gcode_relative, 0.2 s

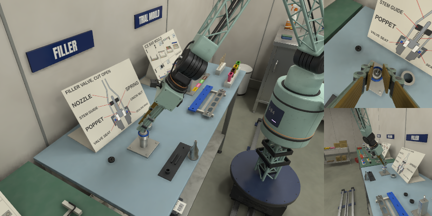R 933 145 130, 48 -17 -86, -33 -95 0, 26. Base. Camera 1046 891 751, -20 -79 -58, -97 22 4

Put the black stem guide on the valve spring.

G91 G1 X0.0 Y0.0 Z16.9
